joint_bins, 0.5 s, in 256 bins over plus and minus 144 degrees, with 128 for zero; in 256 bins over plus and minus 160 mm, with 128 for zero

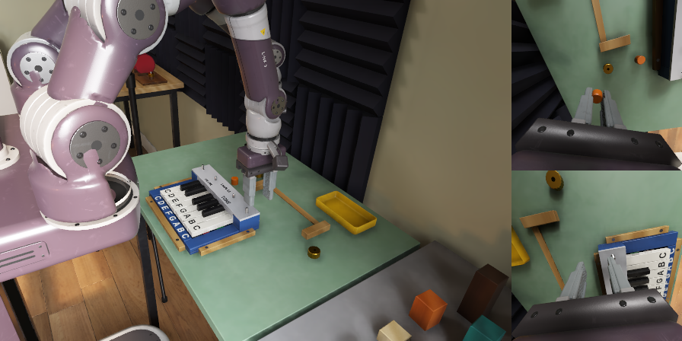R joints -13 29 25 105 1 21 -79, 407 -109 78, -1 1 -100, -100 0 1, 40. L joints -11 45 21 64 -1 48 77, 560 90 112, 3 0 -100, -91 41 -3, 19. Torso joints 697. Base. Camera 16 -668 541, 48 71 -50, 84 -54 5

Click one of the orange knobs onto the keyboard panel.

145 133 126 121 128 132 111 109 120 108 139 152 128 114 94 0 128 128 128 128
